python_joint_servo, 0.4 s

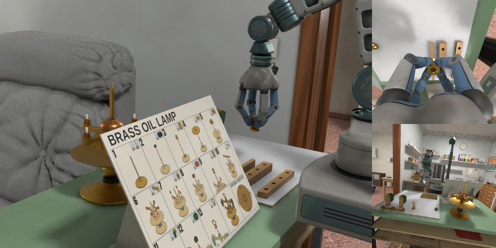R joints 79 -83 5 121 1 54 -131, 403 -144 158, 0 -1 -100, -69 72 -1, 14, tips 0 -17 157, 15 0 157, 0 16 157, -18 0 157. Torso joints 589. Base. Camera -136 1074 498, 52 -81 -26, -84 -55 4
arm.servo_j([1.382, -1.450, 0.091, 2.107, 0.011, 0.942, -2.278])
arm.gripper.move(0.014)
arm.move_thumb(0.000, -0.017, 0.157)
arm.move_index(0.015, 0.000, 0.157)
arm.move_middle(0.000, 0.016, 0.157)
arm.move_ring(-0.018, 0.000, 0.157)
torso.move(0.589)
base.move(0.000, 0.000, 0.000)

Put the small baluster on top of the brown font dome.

arm.servo_j([1.162, -1.393, 0.144, 1.872, 0.019, 1.125, -2.110])
arm.gripper.move(0.000)
arm.move_thumb(0.000, -0.007, 0.152)
arm.move_index(-0.001, 0.000, 0.148)
arm.move_middle(0.000, -0.002, 0.147)
arm.move_ring(-0.001, 0.000, 0.148)
